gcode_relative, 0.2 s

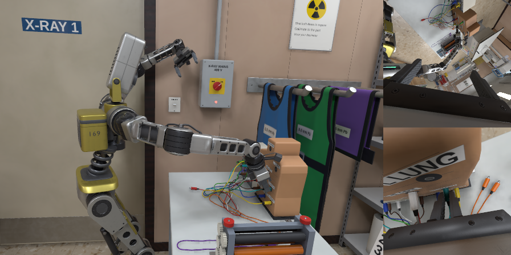R 516 -528 934, 51 -1 -86, -37 -91 -21, 11. L 438 46 1391, -10 -78 -62, 51 -58 64, 110. Base. Camera -197 -1172 1385, 47 85 -23, 88 -48 4

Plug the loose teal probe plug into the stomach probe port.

T1 G91 G1 X-1.0 Y1.1 Z-0.1 A0.0 B0.0 C0.0 S0.0
M100 (base) 0.3 -0.1 0.0
